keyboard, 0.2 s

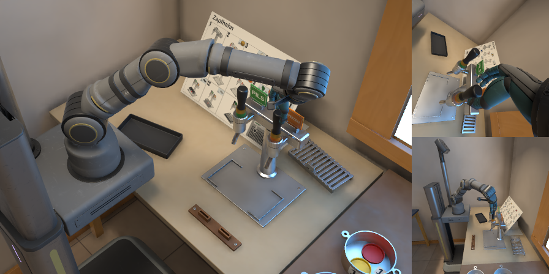R 183 853 873, 0 100 -1, -22 1 98, 38, tips 13 14 104, 20 65 105, 5 64 105. Base. Camera 1198, 1 73 68, 100 -1 0

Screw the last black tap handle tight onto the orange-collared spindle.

> x5 thumb -1 4 0 index 0 -5 0 middle 0 -3 0
